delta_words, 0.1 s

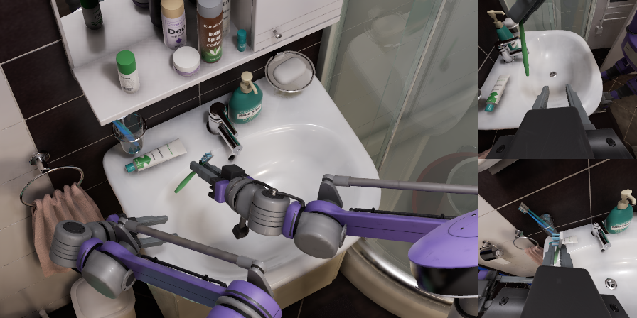R -53 1447 750, -56 51 66, 83 42 37, 10. L -123 1541 651, 70 60 39, 48 0 -88, 34. Camera 2480, 2 88 47, 100 -2 0

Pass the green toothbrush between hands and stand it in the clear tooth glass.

R left 26 up 23 away 9 tipaway 8 cw 3 tipright 4 close 10 L left 21 down 7 near 19 tipaway 0
